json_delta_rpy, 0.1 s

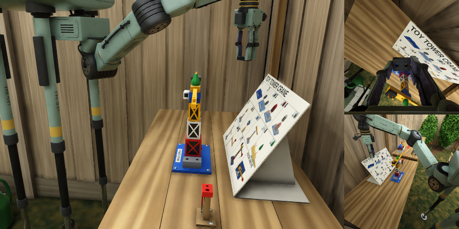R 771 66 1080, 1 -1 -100, 76 -65 1, 41. Base. Camera 813 -946 1173, -28 91 -31, 96 29 1

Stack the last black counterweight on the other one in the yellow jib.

{"arm": {"position": {"x": -15.4, "y": -11.0, "z": -0.5}, "rotation": {"roll": 0.1, "pitch": 0.2, "yaw": -4.0}, "grip": 0.30}}
